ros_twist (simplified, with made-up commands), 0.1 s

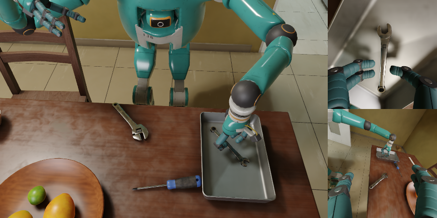R 437 -230 325, 24 86 -44, 93 -7 36, 126, tips 0 -75 146, 12 74 147, -12 74 147. L 618 265 22, -1 2 -100, 61 -79 -2, 28, tips 0 23 130, 12 -22 131, -12 -22 131. Camera 1101 83 754, -64 -4 -77, -6 100 0

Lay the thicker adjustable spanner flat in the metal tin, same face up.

right_twist: {linear: {x: 0.000, y: 0.000, z: 0.000}, angular: {x: 0.00, y: 0.00, z: 0.00}}
right_gripper: {position: 0.126}
right_thumb: {thumb_x: 0.000, thumb_y: 0.000, thumb_z: 0.000}
right_index: {index_x: 0.000, index_y: 0.000, index_z: 0.000}
right_middle: {middle_x: 0.000, middle_y: 0.000, middle_z: 0.000}
left_twist: {linear: {x: -0.021, y: -0.063, z: 0.160}, angular: {x: 0.00, y: 0.00, z: 0.00}}
left_gripper: {position: 0.033}
left_thumb: {thumb_x: 0.000, thumb_y: 0.000, thumb_z: 0.000}
left_index: {index_x: 0.000, index_y: 0.000, index_z: 0.000}
left_middle: {middle_x: 0.000, middle_y: 0.000, middle_z: 0.000}
